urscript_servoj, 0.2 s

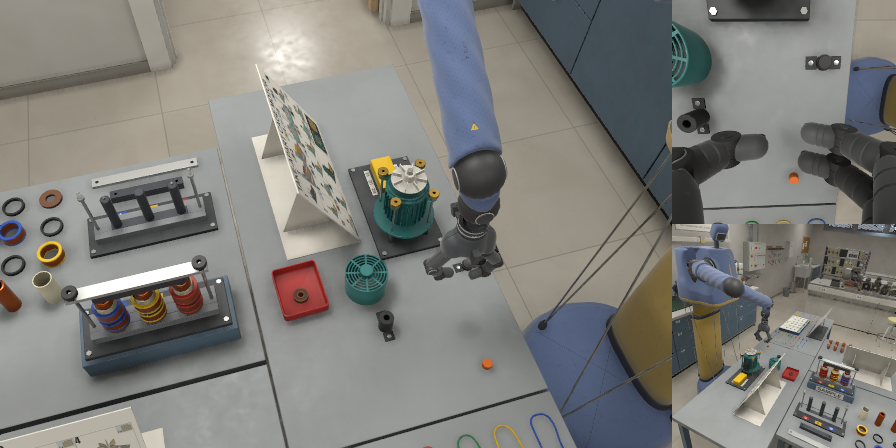R joints 92 29 -119 117 -65 -9 0, 594 -99 153, -3 0 -100, -100 7 3, 28, tips 0 -26 158, 15 24 160, -15 25 160. Torso joints 892. Base. Camera 1033 484 1357, -15 -54 -83, -96 27 0
servoj([1.6126, 0.5029, -2.0716, 2.0437, -1.1298, -0.1528, -0.0058])
rq_move(208)
set_thumb([0.000, -0.026, 0.158])
set_index([0.015, 0.024, 0.160])
set_middle([-0.015, 0.025, 0.160])
set_torso([0.892])
set_base([0.000, 0.000, 0.0000])

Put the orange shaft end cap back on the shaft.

servoj([1.5675, 0.4114, -2.0631, 1.9996, -1.1240, -0.1736, 0.0286])
set_thumb([0.000, -0.027, 0.158])
set_index([0.015, 0.025, 0.160])
set_middle([-0.015, 0.024, 0.160])
set_base([0.000, 0.000, -0.0002])
